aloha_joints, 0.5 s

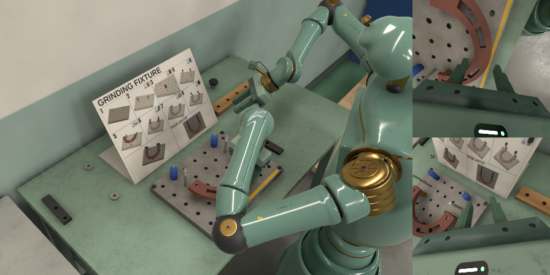R joints 116 42 -117 130 57 -61 -82, 499 -94 154, 64 35 -69, 48 -88 0, 37. L joints 71 38 -62 130 134 -144 -145, 371 147 116, 3 0 -100, -96 27 -3, 55. Torso joints 306. Base. Camera 192 858 960, 29 -66 -70, -90 -43 3
[1.236, 0.668, -1.085, 2.274, 2.337, -2.506, -2.529, 0.50, 2.020, 0.740, -2.048, 2.276, 0.989, -1.067, -1.424, 0.34, 0.306, 0.000, 0.000, 0.000]

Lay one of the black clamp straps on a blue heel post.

[1.321, 0.676, -1.098, 2.273, 2.411, -2.493, -2.513, 0.50, 2.021, 0.740, -2.048, 2.276, 0.990, -1.067, -1.424, 0.34, 0.306, 0.000, 0.000, -0.001]
